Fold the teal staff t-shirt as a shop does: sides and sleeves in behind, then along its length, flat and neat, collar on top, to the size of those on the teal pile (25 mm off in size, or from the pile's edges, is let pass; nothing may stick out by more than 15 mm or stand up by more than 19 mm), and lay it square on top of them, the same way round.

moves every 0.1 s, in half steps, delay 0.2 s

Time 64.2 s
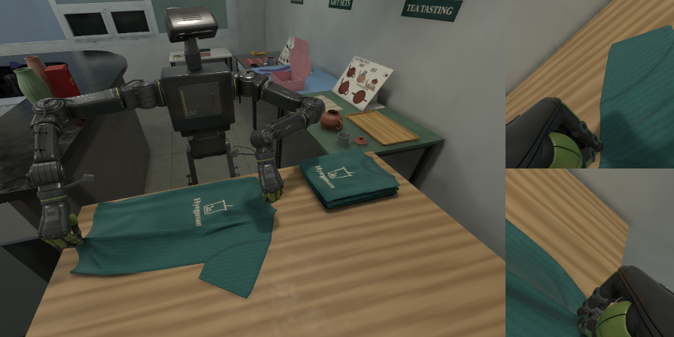C539 R359649353499600505526505403000t515539624i522551626m505549625r488547622l472549610e318582439 L506649392499600505474495597000t512454621i523453625m502450626r487449622l473447610e556598468

R504526491498500498500 L500522486498500500500t500532501i500474501m499471501r500473500l500475500
R504532489496500499500 L499528484496500499500t501520500i499486499m501483498r501483499
R504536489496500499500 L497532482496500499500t502508500i498492498m502493498l502490498
R506536489496500499500 L497532482496500499500i497494498m502498498r500497499
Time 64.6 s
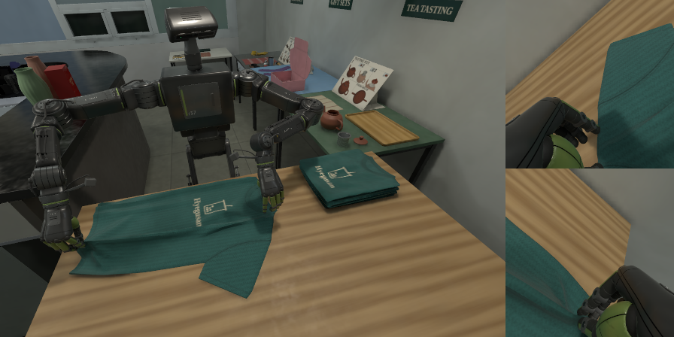C539 R359654351499600504525504403000t515539624i522551626m505549625r488547622l472549610e319583437 L506654389499600504474496597052t512487623i526421629m501419629r487421623l471421611e554601467

R504534489496500501500 L499528484496500499500i497497498m502499499l501497499
R505528493496500501500 L500522486496500499500t501499500m501500499
R503518495 L501516492
R504508497 L499508496498500500500
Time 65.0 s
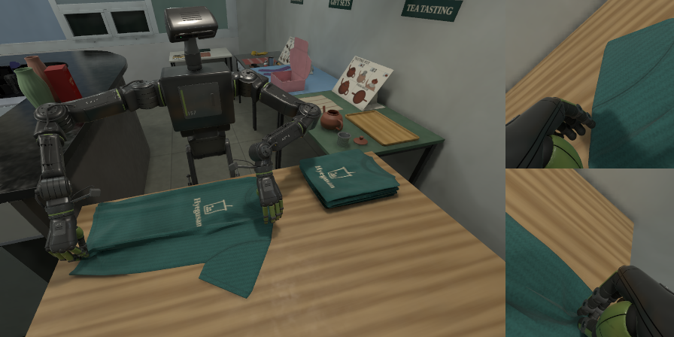C539 R360662348500600501526501403000t515539624i522551626m505549625r488547622l472549610e322585434 L505661385500600501475499597061t513491623i522416627m503416626r487417621l472414609e552605465

Lt501499501i499501499
hold
hold
hold
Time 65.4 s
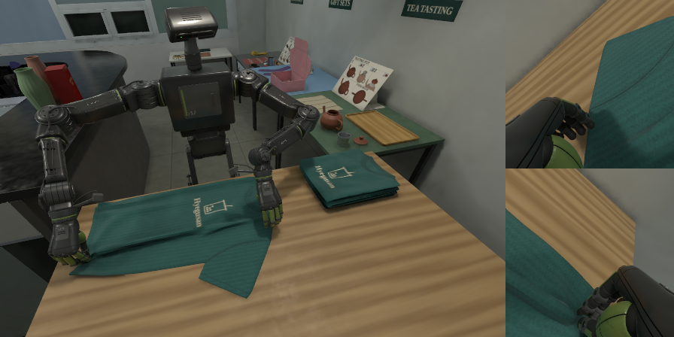C539 R361664347500600501526501403000t515539624i522551626m505549625r488547622l472549610e323586433 L505663384500600500474500597058t515490624i521417625m503416626r487416621l473414609e551605464

Rt504531485i497481491m500492495r500502500l500501500
Rt502514494i499496498m499504499r498512502l496510502
Rt500488500i500520502m499523501r498528502l498525502
Rt500471501i500530500m499528501r499530501l501532500
Rt500466501i499526499m500527500r501519499l503524498
Rt500478500i499516498m500514499r502509498
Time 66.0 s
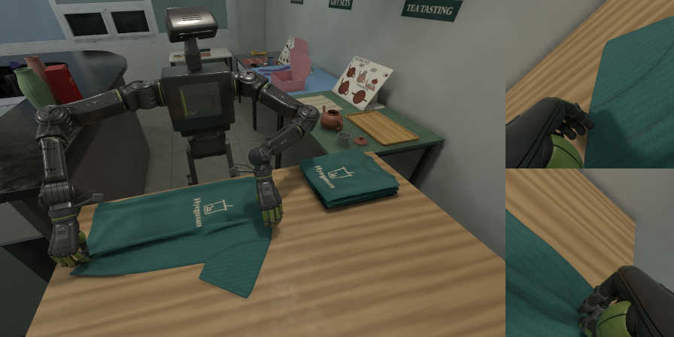C539 R361664347500600501526501403011t515536623i522561627m504563626r486566624l469566612e322586433 L505663384500600500474500597058t515490624i521417625m503416626r487416621l473414609e551605464

Rt500493499m500506499r501507499l501505498
Rt500501500l501503499
hold
hold
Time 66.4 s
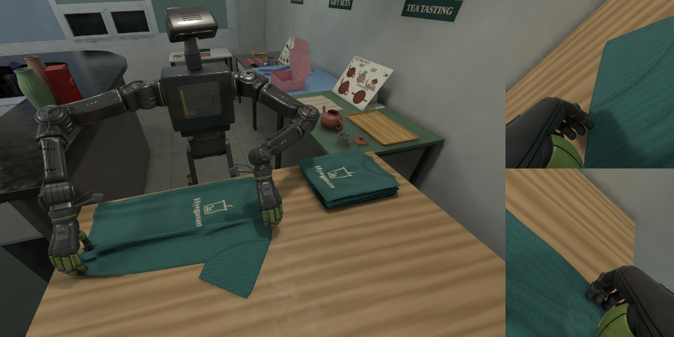C539 R361665347500600501526501403059t515509624i521583625m504583625r487582622l472585609e322586433 L505663384500600500474500597058t515490624i521417625m503416626r487416621l473414609e551605464

hold
L500500502
hold
L500502502
L502502502
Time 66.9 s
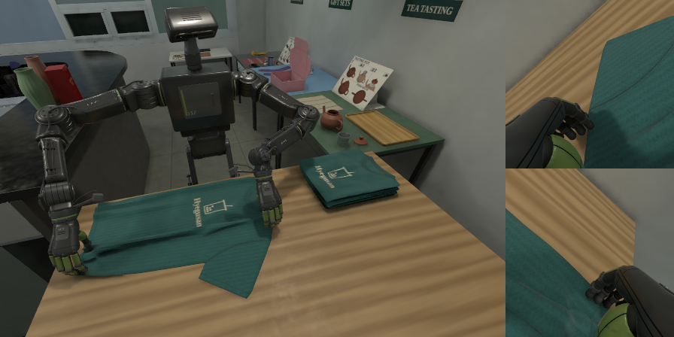C539 R361664347500600501526501403058t515511624i521583625m504583625r487584622l473586609e322586433 L505663384500600500474500597058t515490624i521417625m503416626r487416621l473414609e551605464

R502496502 L503502504
L503502504
L500504502
hold
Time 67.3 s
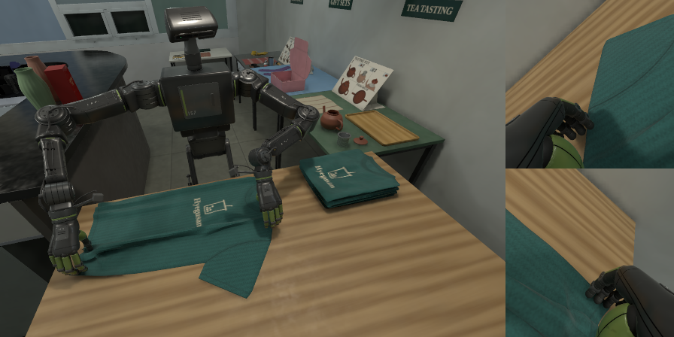C539 R361664347500600501526501403058t515511624i521583625m504583625r487584622l473586609e323586433 L505664384500600500474500597058t515490624i521417625m503416626r487416621l473414609e551606465

R502496502 L500502502
hold
L500502502
R503496504
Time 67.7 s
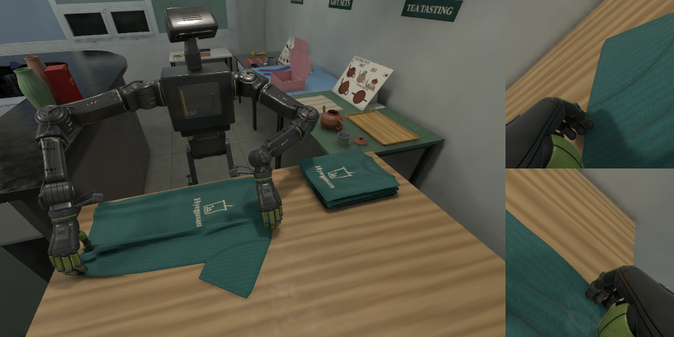C539 R361664347500600501526501403058t515511624i521583625m504583625r487584622l473586609e323586433 L505664384500600500474500597058t515490624i521417625m503416626r487416621l473414609e551606465

hold
L502498502
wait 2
R504492497513500504500
R507488493526500508500e532486462
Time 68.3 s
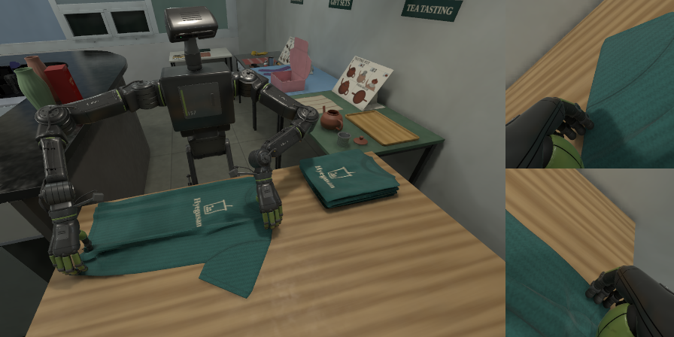C539 R361664347500600500526500403058t515511624i521583625m504583625r487584622l473586609e323586433 L505665384500600500474500597058t515490624i521417625m503416626r487416621l473414609e551606464

R510488488530500507500 Le502492498
R510492488530500507500
R507498493526500508500
R504502497519500505500
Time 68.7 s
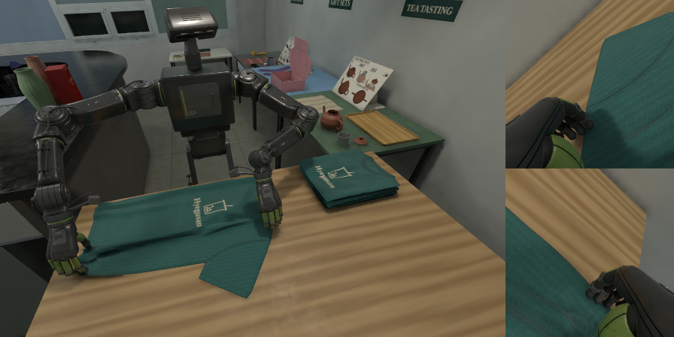C539 R362663346495598519525519405058t515511624i521583625m504583625r487584622l473586609e331584424 L505665384500600500475500597058t515490624i521417625m503416626r487416621l473414609e551605464

R502504500509500503500
R502508502 L501498504
R500506502
R500504502
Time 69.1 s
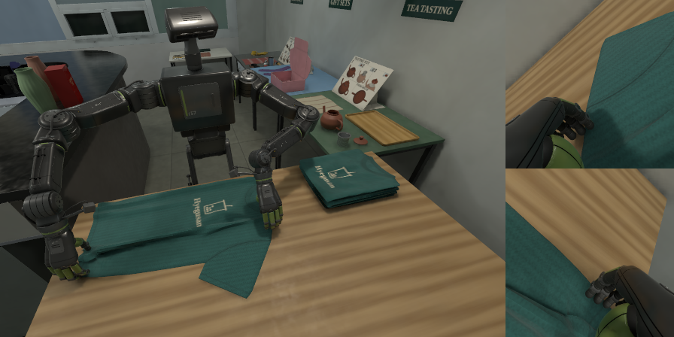C539 R362664345492595530525531408058t515511624i521583625m504583625r487584622l473586609e335585420 L505665384500600500475500597058t515490624i521417625m503416626r487416621l473414609e551605464

R502504500
R502504498
R504504491
R505502483i500504500m500502501
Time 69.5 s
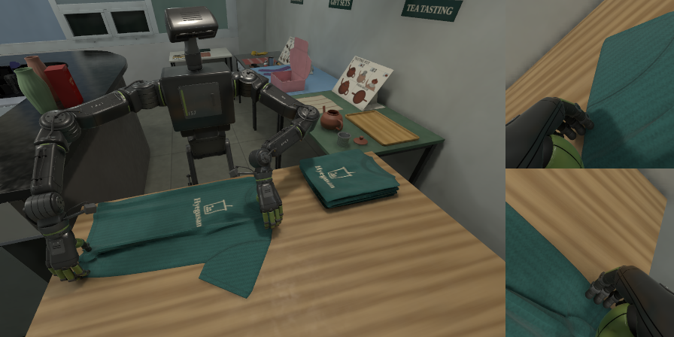C539 R363664344492595529524530408056t515511624i521581625m504582625r487584622l473586609e336585420 L505665384500600500474500597058t515490624i521417625m503416626r487416621l473414609e551606464

R506502479
R508502474i501506500
R508502474m500503500
R509502472i501506500
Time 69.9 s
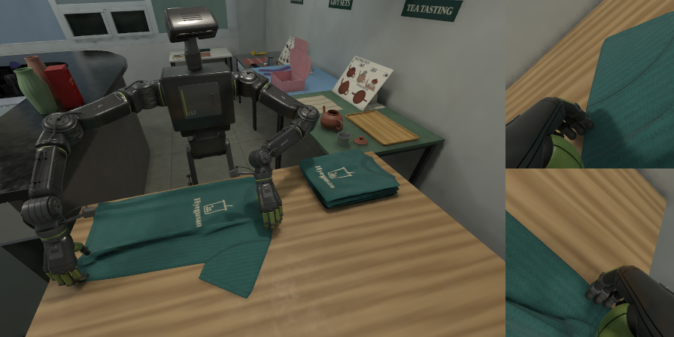C539 R364664340492595529524530408056t515510624i521581625m504582625r487584622l473586609e341587416 L505665384500600500474500597058t515490624i521417625m503416626r487416621l473414609e551606464

R509504472
R508504474m501503501
R506504479i500506501
R505504481
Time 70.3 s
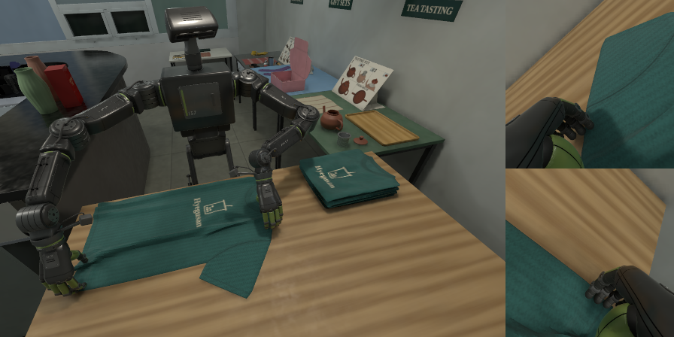C539 R366664333492595529525530408057t515510624i521582625m504583625r487584622l473586609e349590412 L505665384500600500475500597058t515490624i521417625m503416626r487416621l473414609e551606464

R504504487
R503504493i500506500m500502501
R500498500500500500500
R499490504498500500500m499502500
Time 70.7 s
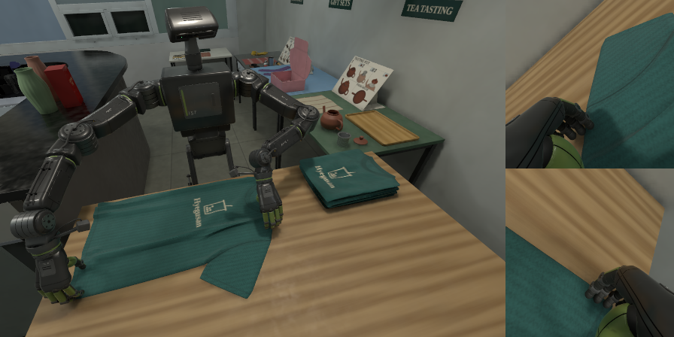C539 R367664329492595529525530408058t515510624i521582626m505584626r487584622l473586609e356592409 L505665384500600500474500597058t515490624i521417625m503416626r487416621l473414609e551606464

R496480511492500499500i500505500m499501500
R492474522487500498500i500501499m499499499e438468527
R487478539481500495500i500497500e417462545
R485484553477500494500i500495500m500498500e409472557
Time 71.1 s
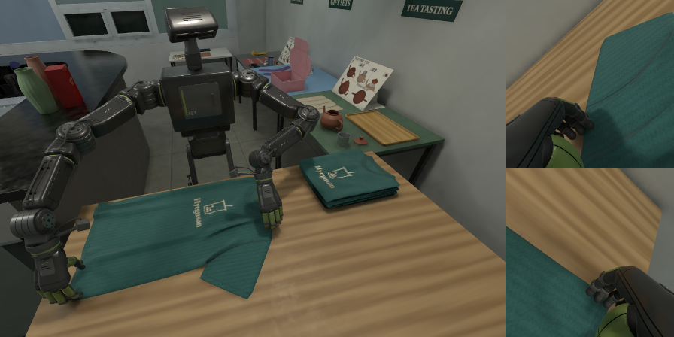C539 R366662330493596525525526407061t515510624i521588626m504585626r487584622l473586609e347588413 L505665384500600500474500597058t515490624i521417625m503416626r487416621l473414609e551605464

R483494562477500494500
R485502564479500494500
R489512555482500493500
R495512538487500494500
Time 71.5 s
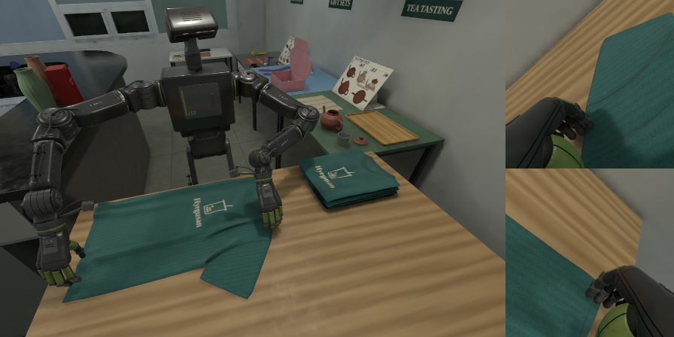C539 R362660340497600509525509404058t515510624i521584626m504583626r487584622l473586609e327583427 L505665384500600500474500597058t515490624i521417625m503416626r487416621l473414609e551606464

R498508523493500497500
hold
hold
hold
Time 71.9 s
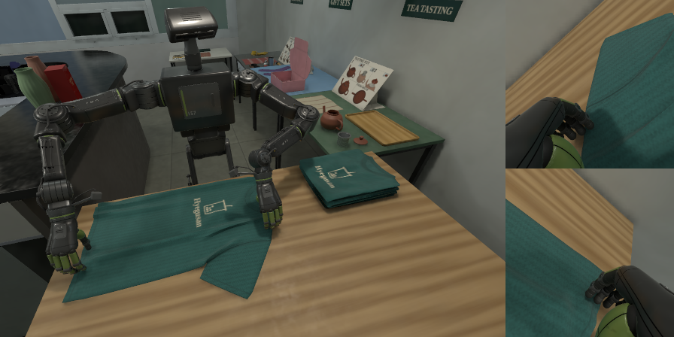C539 R361662347500600500525500403058t515510624i521583626m504583626r487584622l473586609e323584433 L505665384500600500474500597058t515490624i521417625m503416626r487416621l473414609e551606464

R503508506 L495500505
R505516507 L489502508
R505518505 L493506505
R502514502498500500500 L498510502
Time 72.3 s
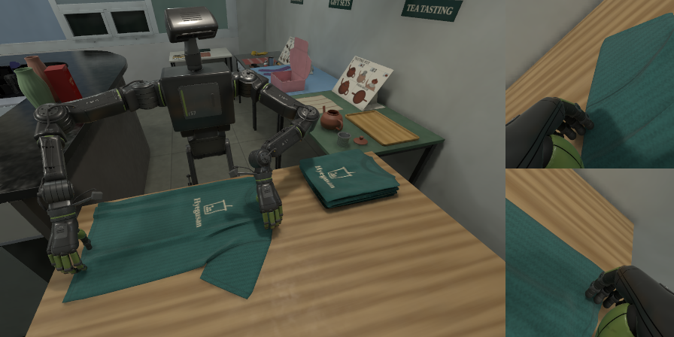C539 R361664347500600501525501403058t515510624i521583626m504583626r487584622l473586609e323585433 L504665384500600500474500597058t515490624i521417625m503416626r487416621l473414609e551606464

R500510502 L502512502
R503508504 L503508504
L503506504m501500500
R500506502
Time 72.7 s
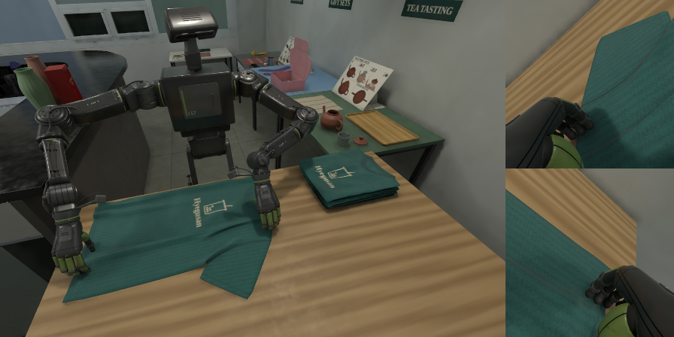C539 R362667347500600499525499403058t515510624i521583626m504583625r487584622l473586609e323586432 L503667384500600500475500597058t515490624i521417625m503417625r487416621l473414609e550607464

hold
Rm501501500
R501506504t500505500i500495500m500495500r500495500l500494500 Lt500495500i500505500m500505500r500505500l500505500
R501506506 L501506504
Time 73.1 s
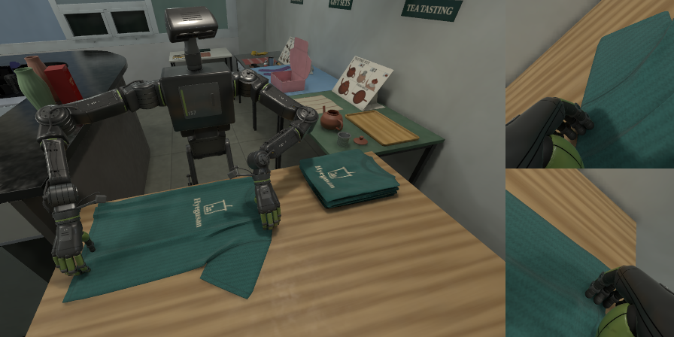C539 R362667347500600499525499403058t515510624i521583626m504582625r487584622l473586609e324586432 L503667384500600500474500597058t515490624i521417625m504417625r487416621l473414609e550607464

R499506508m500495500r500495499l500495500 L499506506i500505500m500505500r500505500l500505500
R497506509t500505500i500495500m500495500r500495500l500495500 L500506510t500495500i500505500m500505500r500505500l500505500
R497506509t500505500i500495500m500495500r500495500l500494500 L500506510i500505500m500505500r500505500l500505500
R497506509t500505500i500494500m500495500r500495500l500495500 L499506508t500496500i500505500m500505500r500505500l500505500
